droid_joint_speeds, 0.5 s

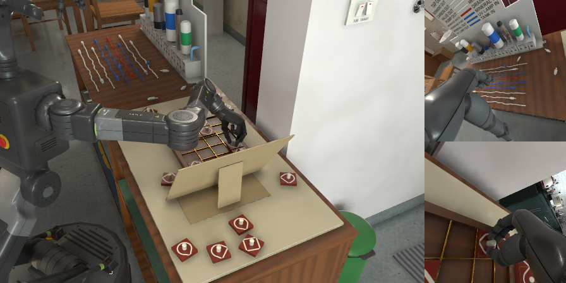R joints 94 68 -94 92 46 -92 79, 496 -531 55, -23 -20 -95, 54 -84 5, 11, tips 15 32 124, 24 58 125, 6 58 125, -11 43 56, -22 42 51. L joints 118 38 -55 98 79 -116 54, 468 185 413, 0 0 -100, -100 0 0, 96, tips 15 12 123, 21 -106 124, 4 -106 125, -13 -107 122, -28 -104 102. Torso joints 203. Base. Camera -522 -1042 926, 68 40 -61, 52 -86 1

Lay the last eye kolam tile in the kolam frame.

[0.04, 0.00, 0.03, -0.02, 0.02, -0.08, -0.03, 0.74, 0.000, -0.003, 0.000, -0.002, 0.011, -0.001, 0.002, 0.008, 0.000, 0.001, -0.004, 0.012, 0.000, -0.003, 0.011, 0.00, 0.00, 0.00, 0.00, 0.00, 0.00, 0.00, 0.00, 0.000, 0.000, 0.000, 0.000, 0.000, 0.000, 0.000, 0.000, 0.000, 0.000, 0.000, 0.000, 0.000, 0.000, 0.000, 0.000, 0.000, 0.000, 0.000]
